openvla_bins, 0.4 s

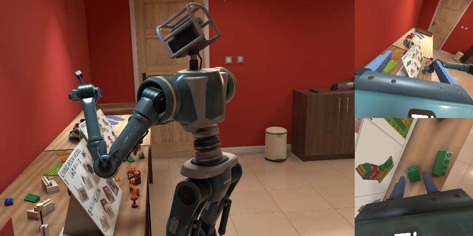R -262 204 2000, -16 86 48, 81 -16 57, 45. L -403 -95 1574, -25 2 97, 96 -12 25, 110. Base. Camera 672, -4 -97 -22

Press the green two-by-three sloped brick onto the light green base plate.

125 142 135 128 128 128 105 128 128 128 128 128 128 255 128 128 128
